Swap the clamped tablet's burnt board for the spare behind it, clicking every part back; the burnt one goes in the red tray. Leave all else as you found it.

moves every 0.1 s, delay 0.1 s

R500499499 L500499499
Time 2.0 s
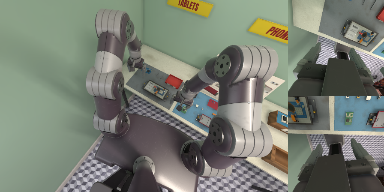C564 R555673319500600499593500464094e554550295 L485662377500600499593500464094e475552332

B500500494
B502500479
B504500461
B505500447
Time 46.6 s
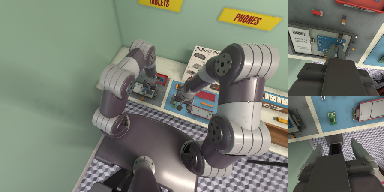C564 R555672319500600499593500464094e554549296 L508702361500600500593500463012e495580338

L500495499500500500511
L501490501
L504486508
L508487516
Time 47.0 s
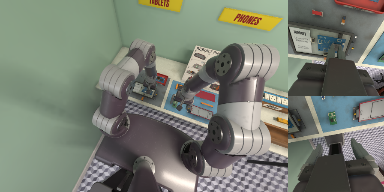C564 R555672319500600499593500464094e554549295 L508701361500600500593500463012e495579337

L514491527
L517497534
L517503535
L515509530
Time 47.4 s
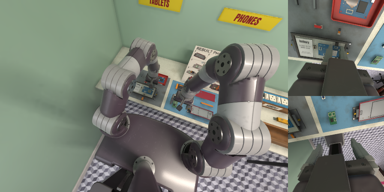C564 R555672319500600499593500464094e554549295 L514697372500600499593500463023e496580340

L510516518501501500500
L504520507
L500517500
L499511499
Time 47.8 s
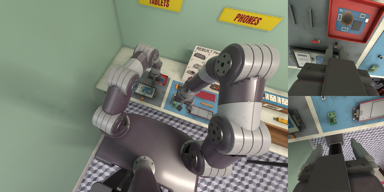C564 R554672319500600499593500464094e554549295 L518704380500600499593500463023e498590344

L500505499
hold
hold
hold
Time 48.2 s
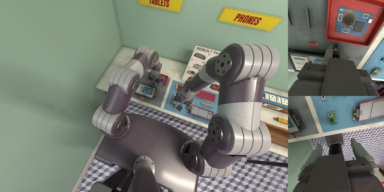C564 R554672319500600499593500464094e554549295 L518707380500600500593500463023e498593344

L500502499
L500505499
L500506499
L499505498
L499503498
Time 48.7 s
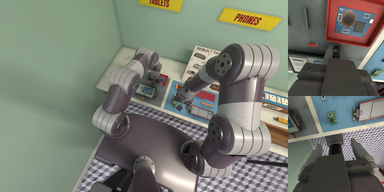C564 R555672319500600499593500464094e554549295 L518708380500600500593500463023e499594345

hold
hold
hold
L500499500500500500476
hold
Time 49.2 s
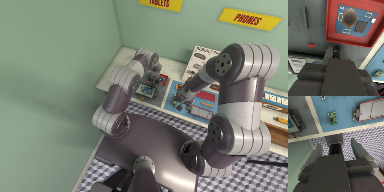C564 R555672319500600499593500464094e554549295 L518710380500600500593500463023e499595345

hold
hold
hold
hold
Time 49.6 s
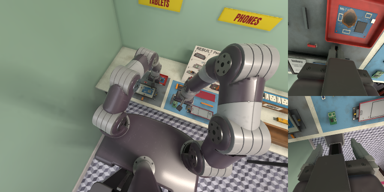C564 R555672319500600499593500464094e554549295 L518710380500600500593500463009e499595345

L500493499
L500486499
L500478499
L499473496
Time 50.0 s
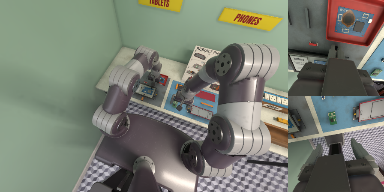C564 R554672319500600499593500464094e554549295 L518706380500600500593500463009e498593344

L494475487
L490482477
L488494473
L490504477
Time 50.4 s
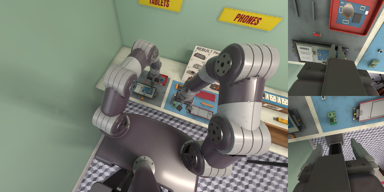C564 R555672319500600499593500464094e554549295 L515697374500600501593500463009e497582341

L494509486
L498509494
L499506498
hold
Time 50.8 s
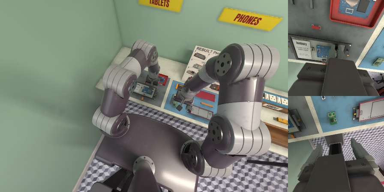C564 R555672319500600499593500464094e554549295 L513701369500600500593500463009e497582340

hold
hold
hold
L500502499
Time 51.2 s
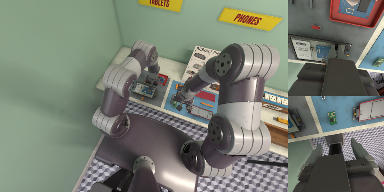C564 R555672319500600499593500464094e554549295 L513701369500600500593500463009e497582340

L501504499
L501506499
L500506499
L500506499
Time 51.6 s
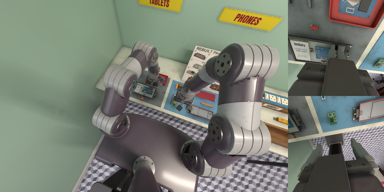C564 R555672319500600499593500464094e554549295 L513703369500600500593500463009e497584340

L500506500
L500507500
hold
hold
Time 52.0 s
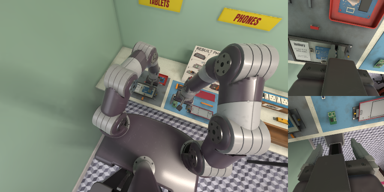C564 R555672320500600499593500464094e554549296 L513703370499600500593500463009e497585341

L500502499
L500499499
L500498499
hold
hold
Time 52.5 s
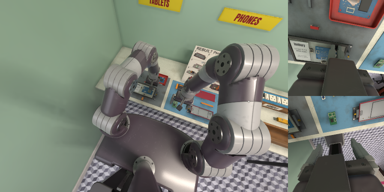C564 R555672319500600499593500464094e554549295 L513703369500600499593500463009e497584340

hold
L500498499500500500513
hold
hold
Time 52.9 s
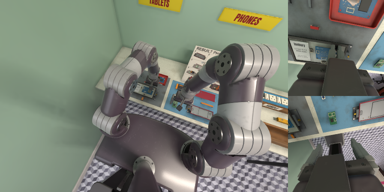C564 R555672319500600499593500464094e554549295 L513703369500600500593500463009e497584340

hold
hold
hold
L500498499
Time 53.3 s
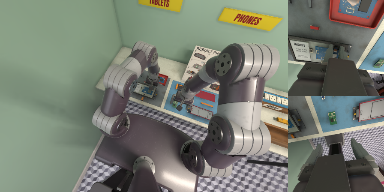C564 R555672319500600499593500464094e554549295 L513703369500600500593500463022e497584340

L500493499
L498487497
L491485489
L482486480
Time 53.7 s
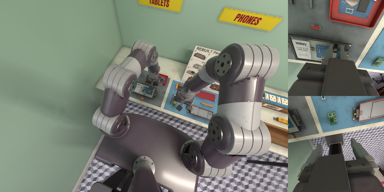C564 R555672319500600499593500464094e554549295 L513700369500600500593500463022e497581339

L473492469
L467498462
L466502460500500500500
L469506464
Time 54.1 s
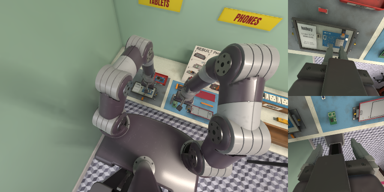C564 R555672319500600499593500464094e554549295 L503697358500600500593500463022e492574335

L479515475
L489522487
Re500500501 L497521496e500520503
Re500500502 L500514499e499515499
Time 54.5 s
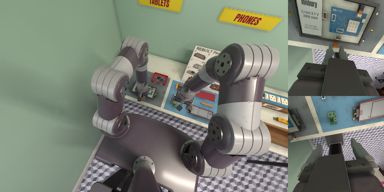C564 R555672319500600499593500464094e554549296 L494702347500600500593500463022e489576336

L500506499
hold
hold
hold
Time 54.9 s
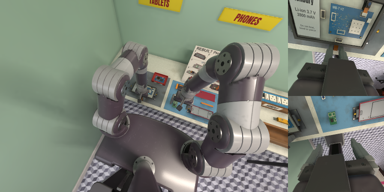C564 R555672319500600499593500464094e554549296 L494706347500600500593500463022e488580335

L500504500
L500508500
L500506499
hold
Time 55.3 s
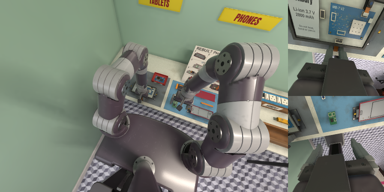C564 R555672319500600499593500464094e554549296 L494708347500600500593500463022e489582336

hold
hold
hold
L500500500500500500478
hold
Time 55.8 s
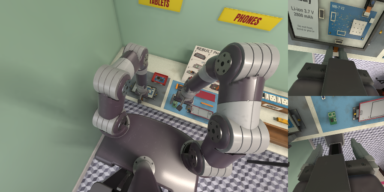C564 R555672319500600499593500464094e554549296 L494709347500600500593500463022e489582336

L500499499
hold
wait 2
L500493500
L500486500
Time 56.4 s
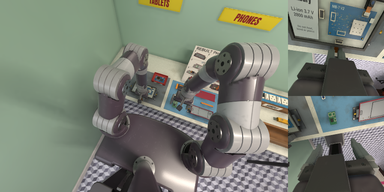C564 R555672319500600499593500464094e554549296 L494709347500600500593500463013e489582336

L500477499
L501473500
L505474510
L510481521
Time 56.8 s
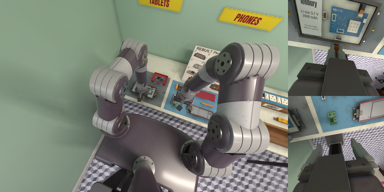C564 R555672319500600499593500464094e554549296 L494700347500600500593500463013e488575333

L511494525
L510505522
L506510513
L502509504
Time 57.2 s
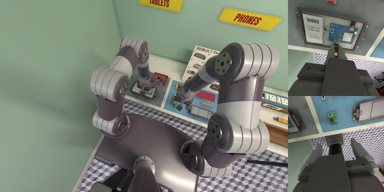C564 R555672319500600499593500464094e554549296 L498697357500600499593500463013e488574335

L500505499
hold
hold
hold
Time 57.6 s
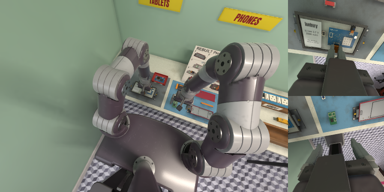C564 R555672319500600499593500464094e554549296 L499700358500600500593500463013e489577336

L500502500
L499505499
L499507499
L500506499
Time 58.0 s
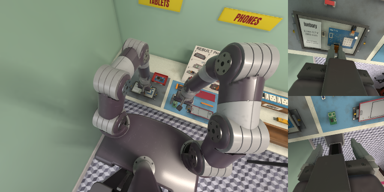C564 R555672319500600499593500464094e554549296 L499702358500600500593500463013e489578337

L500505499
L500506500
hold
hold
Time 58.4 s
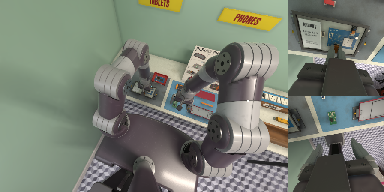C564 R555672320500600499593500464094e554549297 L499702359500600500593500463013e489579338

L500502499
L500499499
L500498499
hold
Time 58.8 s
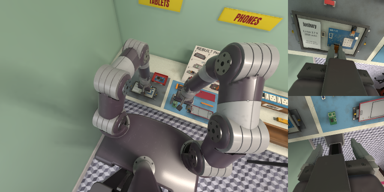C564 R555672319500600499593500464094e554549296 L499702358500600500593500463013e489578337

hold
hold
L500498499500500500513
hold
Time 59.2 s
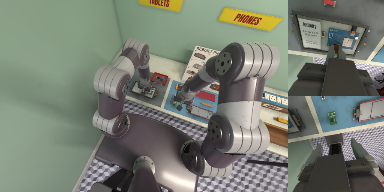C564 R555672319500600499593500464094e554549296 L499702358500600500593500463015e489578337

hold
hold
L499498500
L500493500500499500500
L500487501500495500500
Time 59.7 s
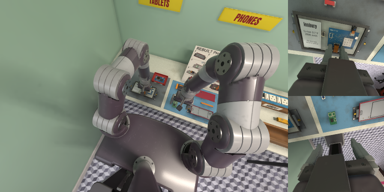C564 R555672319500600499593500464094e554549296 L498701358500600500593500463026e489578337

L501485509500484500500
L501486519500471500500
L501491526500462500500
L502496528500458500500
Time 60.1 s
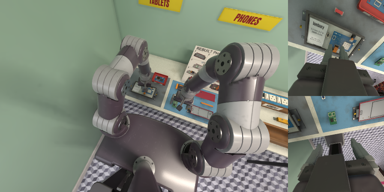C564 R555672319500600499593500464094e554549296 L499696364500600500600500491026e488575337

L502499526500457500500
L502499526500457499500
L501499526501457499500
L502500526501457500500
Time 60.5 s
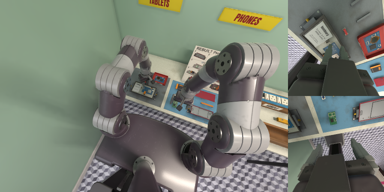C564 R555672319500600499593500464094e554549296 L500696375500600499586500551026e487578341

L502504527500457500500
L502509528500459500500
L501516519501472500500
L500522507501487500500
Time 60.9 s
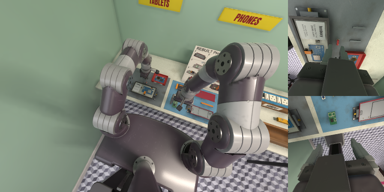C564 R555672319500600499593500464094e554549296 L501698387500600499543501590026e487585346

L500520500
L500513498
L500505498501500500500
L500501499
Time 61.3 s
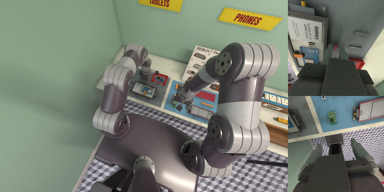C564 R555672319500600499593500464094e554549295 L501706387500600500537501593026e487592348

hold
hold
L501504499
L501508499
L500507499
